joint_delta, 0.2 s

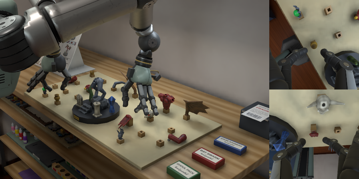R joints 112 20 -132 89 -65 40 -116, 500 -166 89, -34 1 -94, 0 -100 -1, 41, tips 0 -30 145, 23 100 132, 0 29 146, -23 98 133. L joints 116 25 -121 134 -70 1 -17, 388 159 90, 9 15 -98, 87 -50 0, 31, tips 0 25 145, 23 -103 129, 0 -24 147, -23 -102 129. Torso joints 712. Base. Camera -264 -1044 638, 61 69 -39, 75 -66 0

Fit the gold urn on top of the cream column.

R500500500500500500500501t500500500i500504496m500500500r500504496 L478498486490506474492501t500500500i500500500m500500500 B500500500
